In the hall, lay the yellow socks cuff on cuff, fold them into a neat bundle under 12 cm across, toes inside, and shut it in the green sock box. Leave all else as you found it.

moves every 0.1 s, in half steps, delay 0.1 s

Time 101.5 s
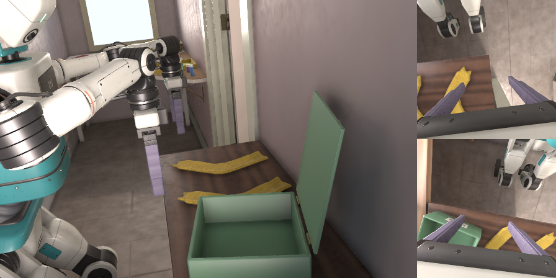C521 R458600447500600500480500598128e426543380 L461608560500600500480500598128e407553610

hold
B504500499
B515500496
B530500493
B543500489
B552499487
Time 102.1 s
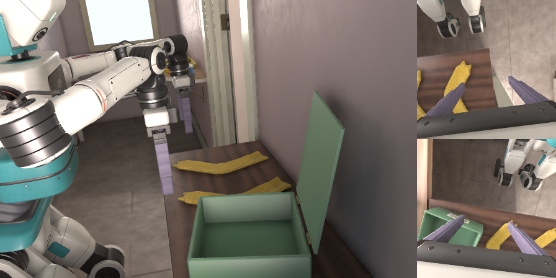C521 R466600447500600500482500598128e430543381 L471608560500600500481500598128e414553611

B557499486
B558499486
B554499486
B546500488
B535500491
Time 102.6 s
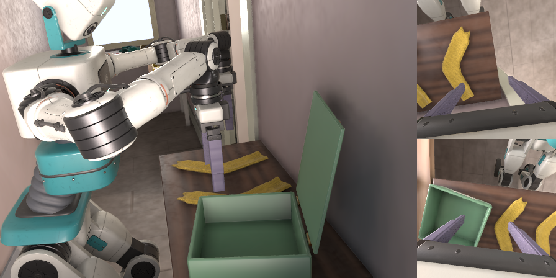C521 R493600446500600500487500599128e454543382 L505608559500600500487500599128e450553613

B521500495
hold
hold
hold
hold
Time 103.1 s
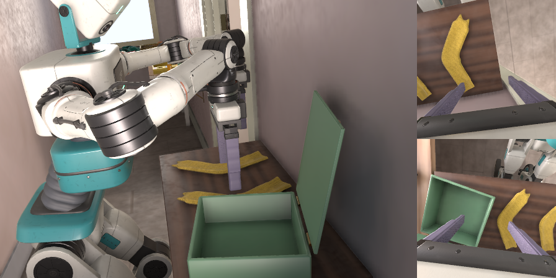C521 R500600446500600500488500599128e462543382 L512608558500600500488500599128e462553613

hold
hold
R508502512499502496494 L486500489500492500495
R519504528500506492481 L472500475501482498483
R529506548500510487500 L454498457503472497500
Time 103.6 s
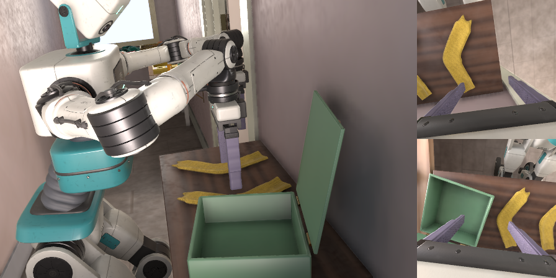C521 R502601449503600500490501600117e464543384 L509608556501600500481500598128e462553613

R540508563499512484477 L442498444503462497470
R546510572499514482500 L431498437503456495500
R549510575500516479485 L426500432505454494478
R549510575499516477500 L423498431505452494500
R549508575499514477485e548486569 L425498430503452495487e527476450
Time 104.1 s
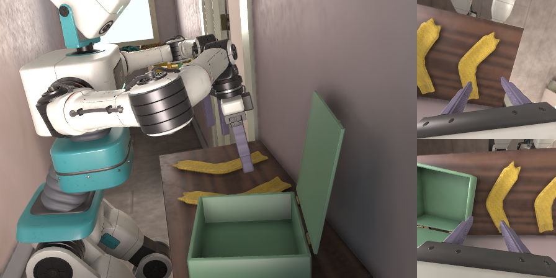C521 R514603468520598497504502600079e478541399 L491608538505600506444498583084e467551606

R548508578500514479500 L424498433503452497500e531470443
R547508576500516479486 L423498431503452497488e533472434
R546510572500516479500 L428500425501454496500e529458421
R545512568500514479491 L434502424501456496492e525456409
R539516555501510481500 L448508415503460497500
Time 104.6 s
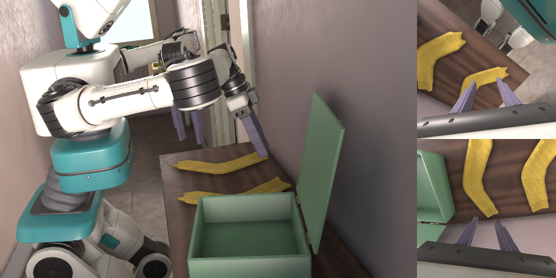C521 R526606487536593492518502598042e487539416 L472608521507599511417499555052e474543591

R532522538500508485500 L466516408501468498500
R524528516500506492500 L490524403500480500500
R513530500501504496500 L509530403498490501500
R505536490 L521536408
R502542487 L524542418
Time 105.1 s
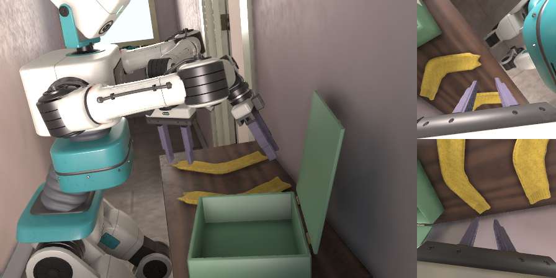C521 R532613493544589489524500597041e491542427 L468614496505599515407499536051e479542562

R501552489 L518552442
R500560494 L514558469
R501554498 L509554487
R500542500 L503542497
R500522500 L500524500
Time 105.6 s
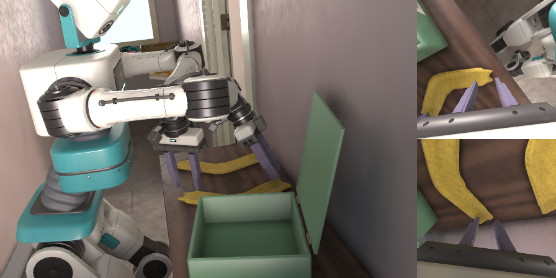C521 R533627491544589489524500597041e492549426 L471627485505599514407499536051e478549549

hold
hold
hold
R500502500 L502502499
R500506500 L502506499
R502510499 L502510499
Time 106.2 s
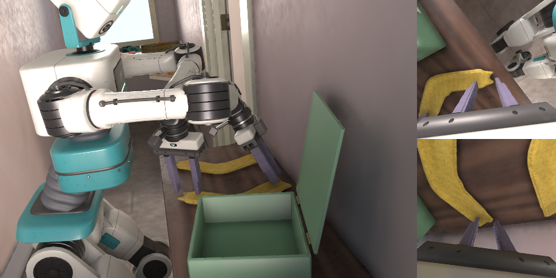C521 R533629491544589489524500597041e492550426 L471630485505599514407500536051e478551549

R502512499 L500510500
R500510500 L500510500
R500510500 L498510501
R500510500 L500510500
R500510500 L500510500
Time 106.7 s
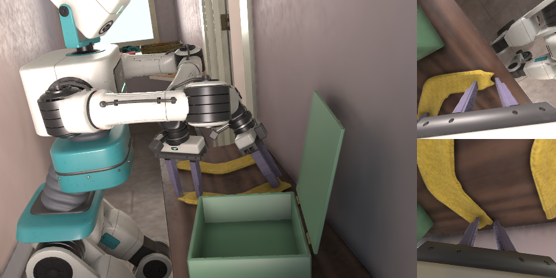C521 R533631491544589489524500597041e492552427 L471632485505599514407500536051e478552549

R500500500 L500498500
hold
L500500500
hold
hold
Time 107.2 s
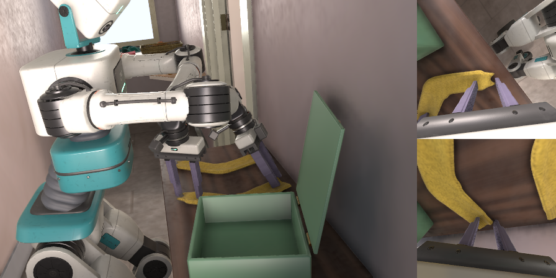C521 R533631491544589489524500597041e492552427 L471632485505599514407500536051e478552549

hold
R498502501 L500502500
R498502501500500500460 L500502500500500500460
L500502500500500500460
R500502500 L500502500500500500460
hold
L499502502500500500490
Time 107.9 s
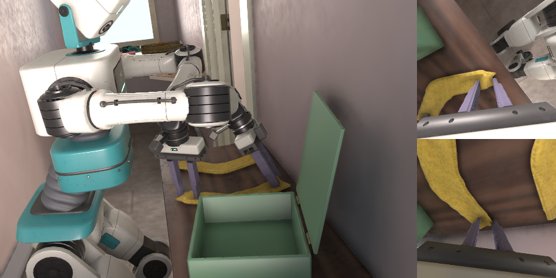C521 R533631491544589489524500597022e492552427 L471632484506599513407500536026e478552549

L499502502500500500492
L500502500502502501494
L500502500502502501493
L500502500500500500490
L498502501500500500495
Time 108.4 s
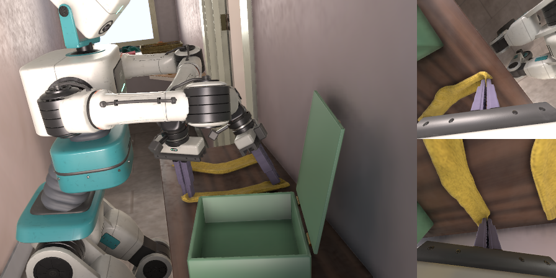C521 R533631491544589489524500597002e492552427 L471632485506599514407500537004e478552548

hold
hold
hold
hold
R502500499 L500500500
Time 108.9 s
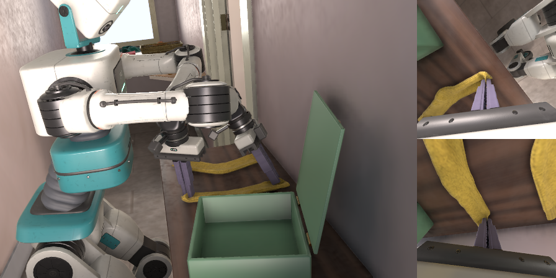C521 R533631491544589489524500597002e492552427 L471632485506599514407500537003e478552548

R501490498 L500488500
R501474496 L502474499
R501452496 L504454499
R498438494 L505438496
R498432492 L507432496
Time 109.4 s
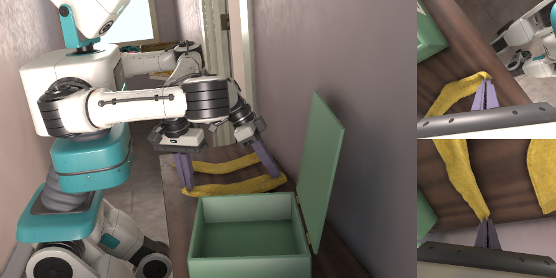C521 R533624490544589489524500597002e492549425 L472625484506599514407500537003e478549549

R498434492 L508434498
R498448494 L504448499
R501466496 L502466499
R501484498 L504484499
L502496499
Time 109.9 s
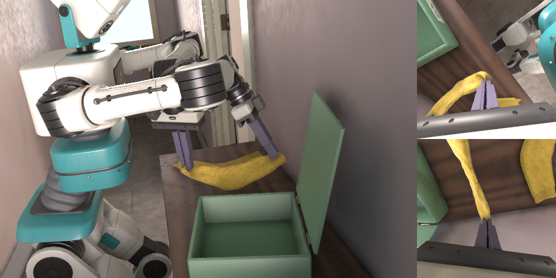C521 R532610488544589489524500597002e490542422 L473611484506599514407500537003e477542549

hold
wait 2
R494498516502500499500 L495498518
R487496533504502501500 L489496541498502501500
R480494554507502504500 L484494565498504501500
R475494572510502505500 L479492585501506502500
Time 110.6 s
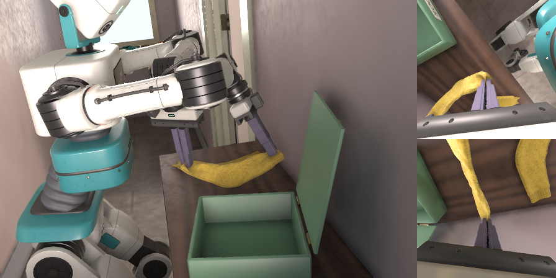C521 R531610492544589490525498597002e491541425 L472610488506599513407501538003e478541553

R474494581510502505500 L477494597502508501500
R474500583512502505500 L478500601502508501500
R480510581514500504500 L484512592
R487522577512500505500 L489524583501502502500
R492532571512500505500 L493532573
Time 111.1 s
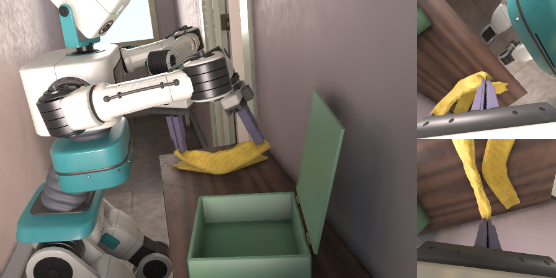C521 R524609513539592498527490596002e493543439 L467610513507599513410501543003e477541578

R496538564511498503500 L497536566
R498540557509498503500 L496540557
R498542551509498503500 L496544551
R499544544507500502500 L499544544
R498544536506500500528 L498544536502500499540
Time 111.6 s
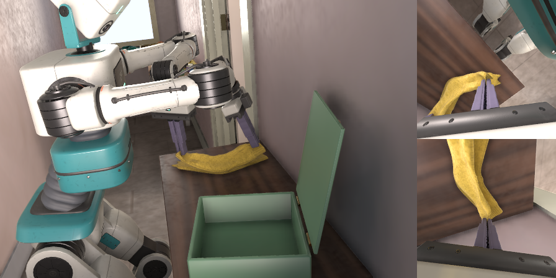C521 R523620530535594507527483595002e494550451 L465621530506599513410500544003e473548596

R499540532504500501500 L498540530502500499540
R499534525 L499534523500500500540
R498520515502498501500 L500518515500500500540
L499506504500500500531
R501498498502500499500
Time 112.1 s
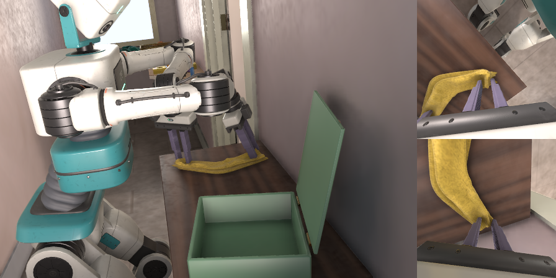C521 R523629538533594510527481594030e493556457 L465630538506599513410500544036e469553603

hold
hold
hold
hold
hold
R498486494 L496488499496500501519
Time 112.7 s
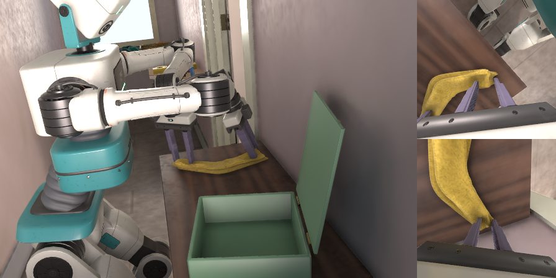C521 R523629538534594510527480594030e493556457 L465630538506599513410500544045e469553603

R498468486 L491478498491500505500
R497448476 L481492499483500507500
R494434464501504502503 L477512499480500510500
R487434448502514508500 L483526499486500508500
R477446430506526515509 L493528498495500504460
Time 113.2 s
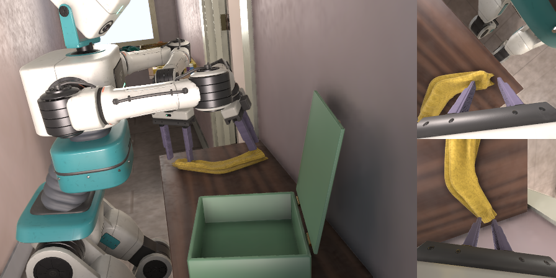C521 R522619533534594511528479594030e494550451 L461629537501600502410500544064e464554611

R471470417511538524500 L499518498498500501460
R467486410513546530513 L500508500500500500460
R464496408514550531500 L500506500500500500460
R465496410514552531506 L497504503501500502490
R464496413512552532500 L497506503502500501490
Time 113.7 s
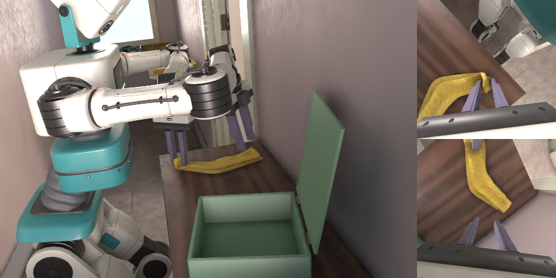C521 R513610508515598512567481572051e491550423 L461632537501600499410501544024e462557613

R464494413511550530505 L496506501502500501490
R467494418513548530500 L496504501501500502490
R471494425512542528500 L497504503501500502490
R479494444508532521500e463504440 L499506502501500502495
R485496463504522513500e472498460 L499502502501500502495
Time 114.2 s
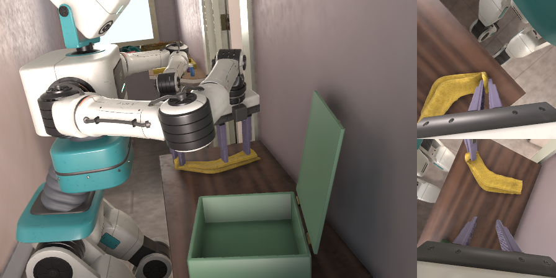C521 R505608487497598521593494537056e482553403 L461632537501600499410501544010e462557613

R492500481502512508500 L504488501501498502500
R498500494501504502503 L510466499502494501500
L522442498502490501500e503458497
L530426497500484500490
L546426495500474500500
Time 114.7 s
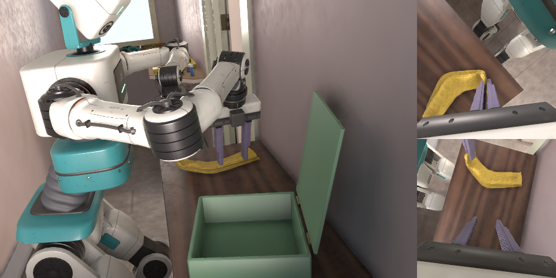C521 R503608482494597524596499526056e478553397 L464625537500600500408500540005e463553612

L562436492500462500500
L576464490501448502500
L586492487500438500500
L590506488500434500500
L588514488501436498500
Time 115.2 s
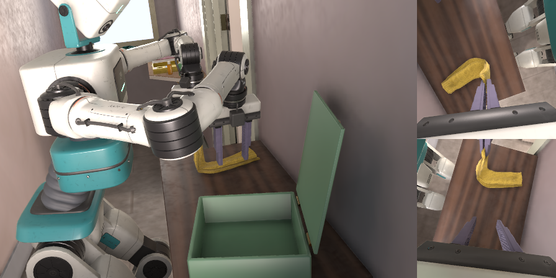C521 R503608482494597524596499526059e479553397 L481612534499600500400499500004e465546608

L579530491501450498500
L569546492499466498500e515514475
L552556493499482498500e513518480
L538554495499494498521e510526485
L526548496499500498500
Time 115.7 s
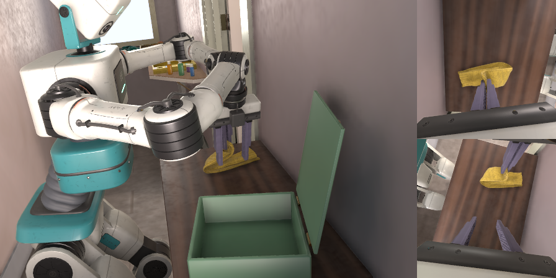C521 R503608482494597524596499526059e479553397 L501621532499600500408499461004e471549600

L520540498
L512522497
hold
L500500500
L500498500
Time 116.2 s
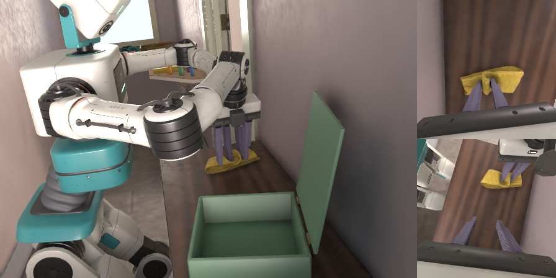C521 R503608482494597524596499527059e479553397 L506630531499600500408499461025e472554598

L502486501
L502470501500500500504
L505450503
L498440501500504500512
L469454488500516500500
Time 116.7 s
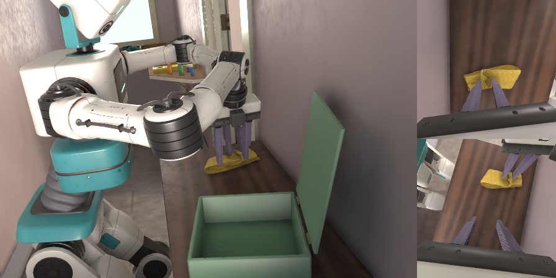C521 R503608482494597524596499526059e479553397 L507621532500600499408500461039e472551598

L439480476500526500510
L429500473500528500500
L434510474500526500504
L448510480500520500500
L464508486501514502500
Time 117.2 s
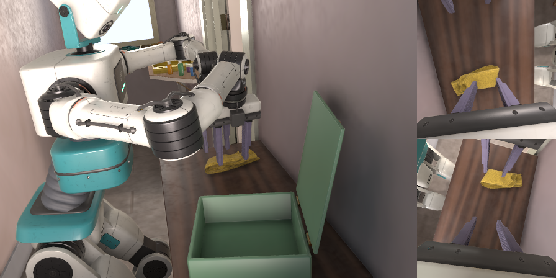C521 R503608482494597524596499526059e479553397 L491618526500600500401500483055e471548599

L481504493501508502500
hold
hold
hold
L497516497500494500500
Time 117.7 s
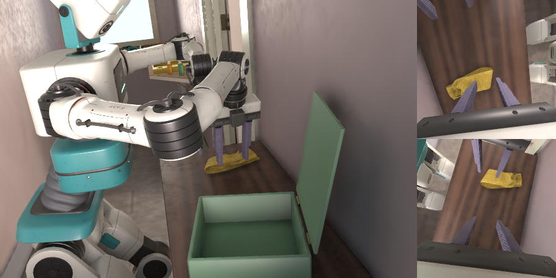C521 R503608482494597524596499526059e479553397 L488619524500600500401500488055e472548598

L493534496500488500500
L491544497500488500500
L491546497500490500500
L495540497500494500500
L499532498500498500460
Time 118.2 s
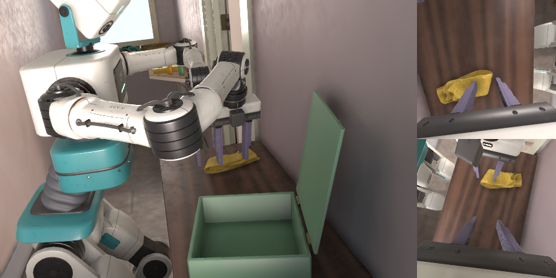C521 R503608482494597524596499526059e479553397 L486629523500600500402500479055e472553597

L500520500498498501460
L500510500500500500460
L498508501500500500460
L496506501501500502490
L496506501501500502494
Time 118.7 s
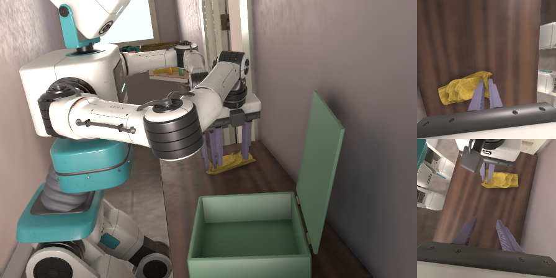C521 R503608482494597524596499526059e479553397 L486632523501600500402501478012e472555597

L496508501501500502494
L497508503501500502494
hold
hold
L499504502
L504490507
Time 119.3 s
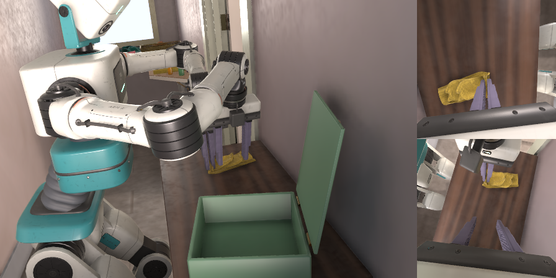C521 R503608482494597524596499526059e479553397 L486632523501600499402501478006e472555597

L514472511
L524450512
L531436514500498500500
L542440521499488498500e493460506
L554454526501478498500e494470508
